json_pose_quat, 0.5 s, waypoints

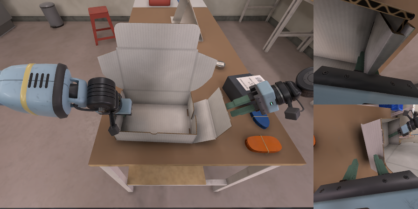R 499 -262 88, 4 77 -64, 2 64 77, 45. L 530 138 19, 36 -2 -93, 4 100 0, 9. Base. Head 0 52. Camera 207 0 485, 62 0 -78, 0 -100 0
{"right": {"position": [0.499, -0.262, 0.088], "rotation": [0.011, 0.017, 0.905, 0.424], "gripper": 0.045}, "left": {"position": [0.530, 0.138, 0.019], "rotation": [0.183, 0.020, 0.983, -0.005], "gripper": 0.009}, "base": [0.000, 0.000, 0.000], "head": [-0.002, 0.901]}

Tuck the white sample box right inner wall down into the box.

{"right": {"position": [0.500, -0.226, 0.086], "rotation": [0.011, 0.018, 0.906, 0.424]}, "left": {"position": [0.531, 0.137, 0.012], "rotation": [0.193, 0.019, 0.981, -0.007]}, "head": [-0.002, 0.902]}
